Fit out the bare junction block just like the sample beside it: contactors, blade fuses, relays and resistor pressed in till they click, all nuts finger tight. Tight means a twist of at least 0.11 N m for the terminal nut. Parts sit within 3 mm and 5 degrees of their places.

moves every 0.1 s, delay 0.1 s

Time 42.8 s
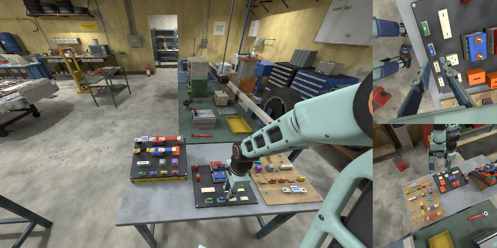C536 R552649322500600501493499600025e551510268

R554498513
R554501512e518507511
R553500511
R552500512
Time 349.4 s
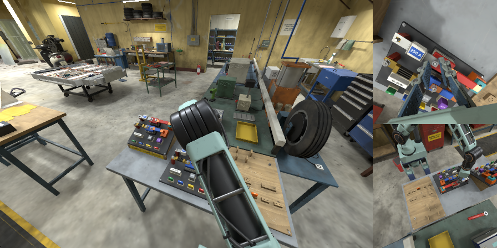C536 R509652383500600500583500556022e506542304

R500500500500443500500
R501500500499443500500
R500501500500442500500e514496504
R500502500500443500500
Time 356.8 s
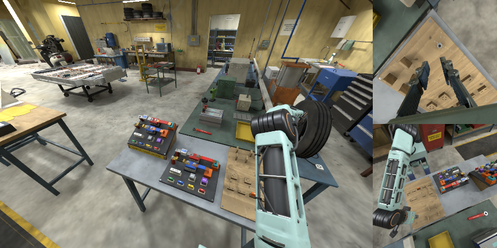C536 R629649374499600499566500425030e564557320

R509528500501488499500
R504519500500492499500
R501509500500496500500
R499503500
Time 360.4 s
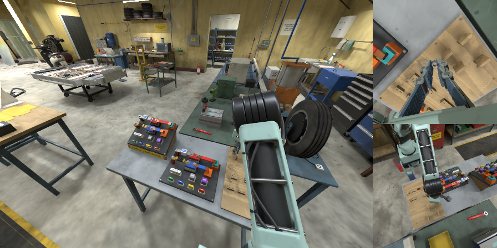C536 R571649381501600500568500574012e538538311

R447498506500467501500
R447497506500468501500e482496495
R446497507500468500500
R445498507500467500500
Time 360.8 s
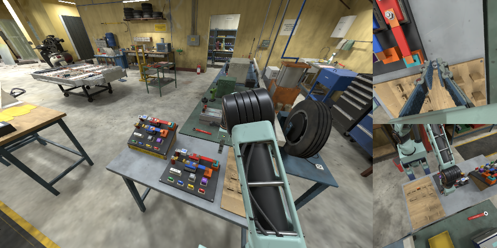C536 R551648384500600500530500595012e532537309

R446498507500467500500
R447498507500468501500
R446498507500468501500
R446498507500467501500
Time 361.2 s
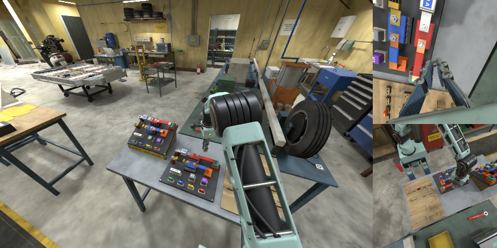C536 R524647387500600500474500597012e525538309

R446497507501467501500e482509502
R446498506501467501500e481511503
R446498506500468500500e484514505
R449499507500469500500e485516507
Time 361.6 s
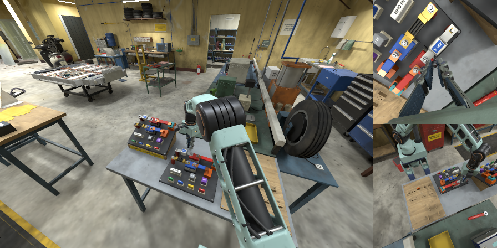C536 R500646390500600500431500572012e517543310

R455502506500472501500
R467506504501480501500
R481508503501487501500
R492506501
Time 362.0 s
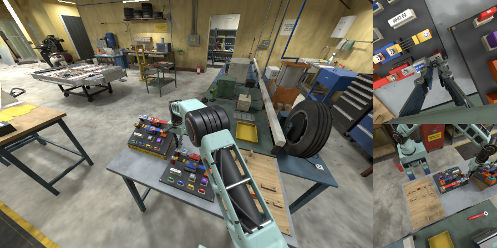C536 R486648392500600500413500549012e513548313

R499504500500498500500
hold
hold
hold
R500501500
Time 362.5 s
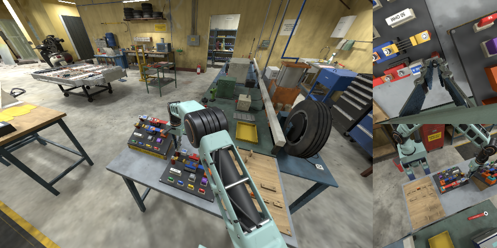C536 R485649392500600500411500545012e512550313

R499503500500500499500
R499504500
R500504500
R501503500
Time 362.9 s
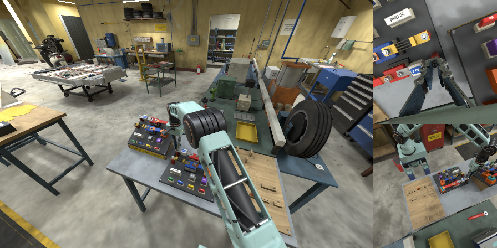C536 R485650392501600500411501545012e512551313

R501504500
R500504500
R500504500
hold
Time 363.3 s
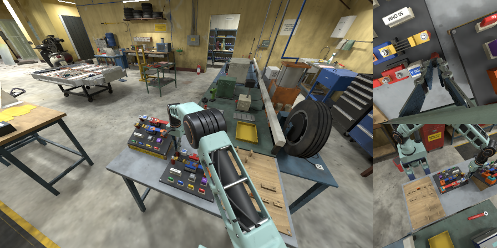C536 R485652392500600501411500545012e512551314

hold
R500501500500524500500
R500501500500548500500
R500501500500557500500
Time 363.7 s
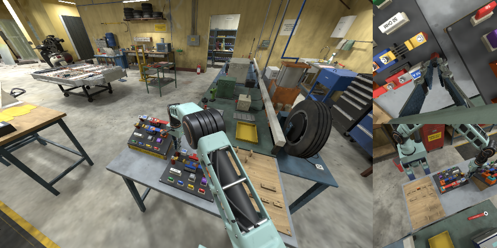C536 R485652392500600500432500573012e510552313

R500501500500558500500
R500501500500558500500e486504495
R500501500500558500500
R500501500500557499500
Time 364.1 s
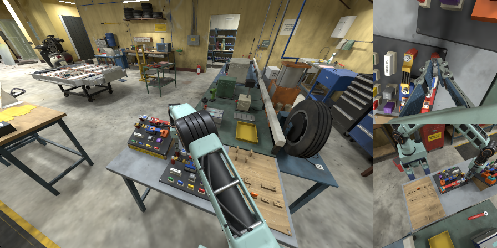C536 R485652392500600500501500600012e506552312

R500501500500558499500
R500501500500558500500
R501501500500558500500e487506496
R501501500500557500500
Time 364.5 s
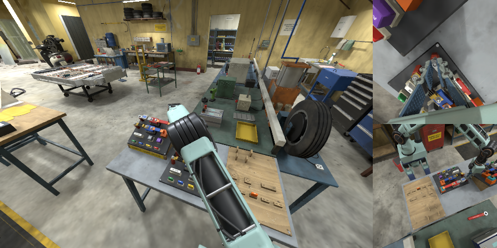C536 R485652392500600500584500554012e500555310

R500501500500557499500
R500501500500558500500
R501501500500558500500
R500501500500557500500e488508497
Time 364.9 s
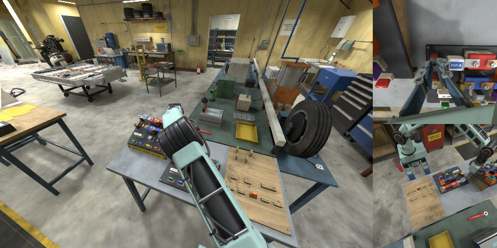C536 R485652392500600500596500471012e496557309

R500501500500558499500
R500501500500558499500
R500501500500558500500
R500501500500558500500
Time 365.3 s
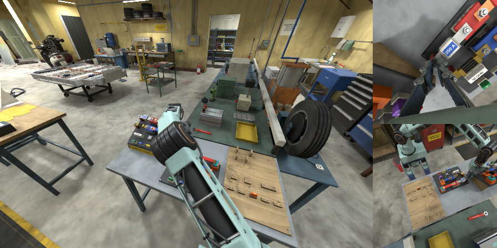C536 R485652392500600500548500412012e492559308

R500501500500557500500e490509497
R500501500500557500500
R500501500500558499500
R500501500500558499500
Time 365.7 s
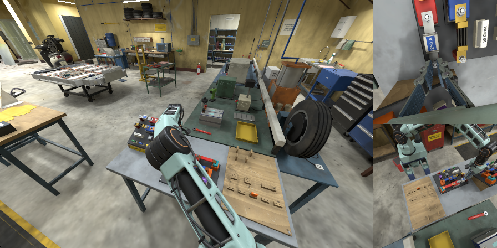C536 R486653392500600500464500407012e489563306

R500501500500553500500e492508497
R500501500500534500500
hold
hold
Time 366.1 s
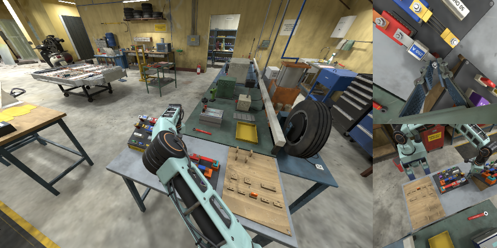C536 R486653392500600500416500445012e486566306

hold
R500501500500500500510
hold
hold
hold
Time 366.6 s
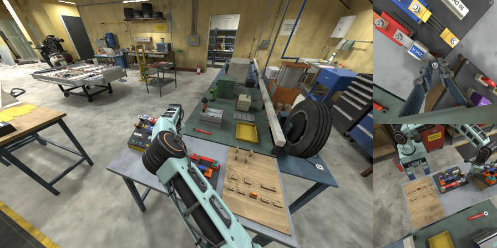C536 R486653392500600500416500445022e486566306

R500498500500487500500
R500495500500464500500
R501494500500447500500
R501496501500443500500e507492501
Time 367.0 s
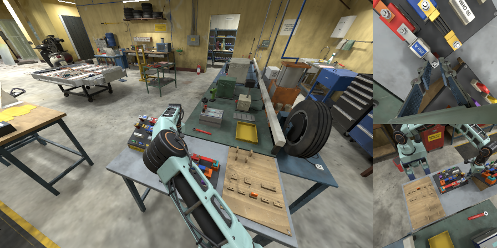C536 R485652392500600500433500426022e487564306

R500499501500442500500e506495502
R499500500500443500500
R500500500500443500500
R500500500500443500500
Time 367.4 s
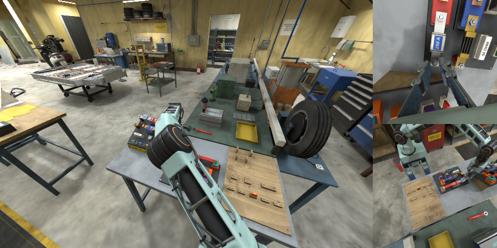C536 R486651392500600500523500403022e491560307

R500500500500442500500
R500500500500442500500e508494503
R500499500500442500500
R500500500500443500500
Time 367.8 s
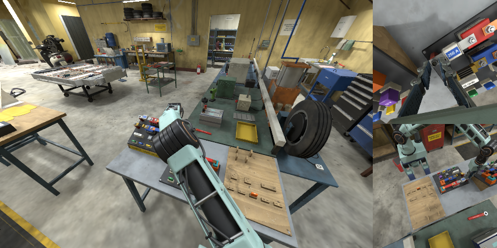C536 R485651392500600500584500446022e494557308

R500500500499443500500e510496504
R500500500499442500500
R499500500500442501500
R500500500500443501500e509495503
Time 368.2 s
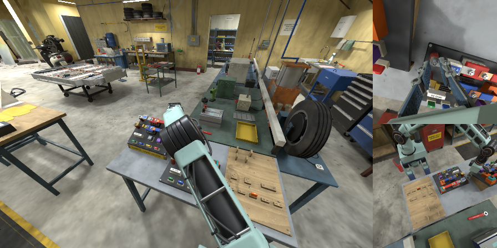C536 R485651392500600500592500540022e500554310

R500500500500442500500
R499500500500441500500
R500499500500442500500
R501500500500443500500
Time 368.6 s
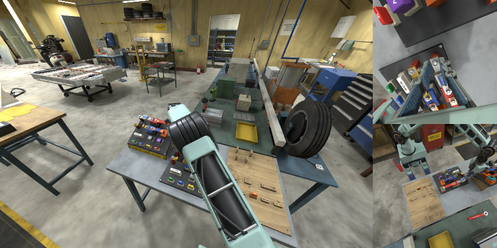C536 R485651392500600500538500593022e503553311

R500501500500442500500e510498503
R500502500500443500500
R500502500500443500500
R501502500500443500500
